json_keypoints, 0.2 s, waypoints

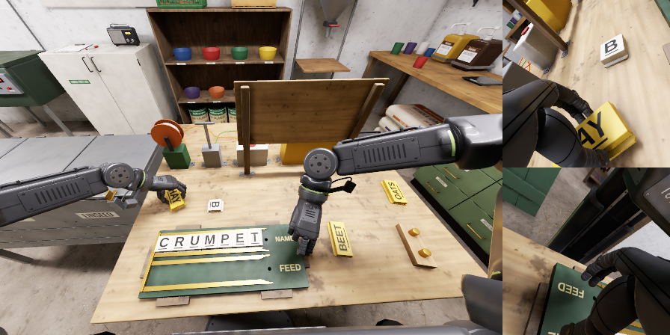R 297 -143 102, 0 0 -100, -94 33 0, 56, tips 13 5 105, 20 74 106, 6 74 105, -8 34 55, -18 33 50. L 477 260 28, 0 0 -100, -51 86 0, 38, tips 13 -13 105, 20 -64 105, 6 -64 105, -8 -34 53, -18 -33 48. Base. Camera 134 -1 539, 69 -2 -72, -3 -100 0
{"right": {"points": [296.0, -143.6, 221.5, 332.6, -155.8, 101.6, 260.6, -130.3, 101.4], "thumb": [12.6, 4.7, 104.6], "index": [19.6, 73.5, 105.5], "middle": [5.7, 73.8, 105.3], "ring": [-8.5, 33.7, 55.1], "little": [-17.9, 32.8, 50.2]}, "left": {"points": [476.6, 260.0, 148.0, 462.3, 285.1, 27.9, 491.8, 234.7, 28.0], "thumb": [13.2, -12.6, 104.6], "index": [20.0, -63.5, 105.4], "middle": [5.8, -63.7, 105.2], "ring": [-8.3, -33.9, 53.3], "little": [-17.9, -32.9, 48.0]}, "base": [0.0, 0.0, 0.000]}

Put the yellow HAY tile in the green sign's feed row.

{"right": {"points": [295.7, -143.8, 221.5, 332.2, -156.0, 101.6, 260.4, -130.7, 101.3], "thumb": [12.5, 4.8, 104.6], "index": [19.5, 73.4, 105.5], "middle": [5.5, 74.4, 105.3], "ring": [-8.6, 33.9, 55.0], "little": [-17.7, 32.8, 50.2]}, "left": {"points": [464.2, 246.1, 191.2, 454.4, 265.0, 71.1, 474.6, 226.8, 71.2], "thumb": [15.2, -43.2, 95.6], "index": [18.0, -46.6, 101.4], "middle": [4.4, -46.7, 99.3], "ring": [-8.4, -33.9, 52.0], "little": [-16.8, -32.9, 46.6]}}
